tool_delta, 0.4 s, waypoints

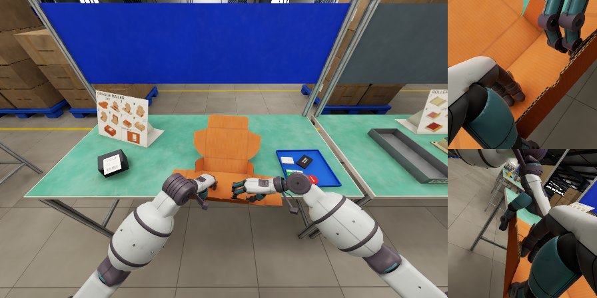R 85 641 329, -41 91 9, -89 -42 19, 45, tips 21 25 153, 29 90 155, 6 91 155. L -77 667 354, 1 100 0, -44 1 -90, 74, tips 22 -12 153, 30 -106 155, 5 -108 154. Base. Head 0 45. Camera 690, 0 71 71, 100 0 0

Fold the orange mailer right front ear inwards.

R480446477500500500501t500500500i501502501m500500500 L501502509496501500480t500495500i500504500m500504500 B500500500
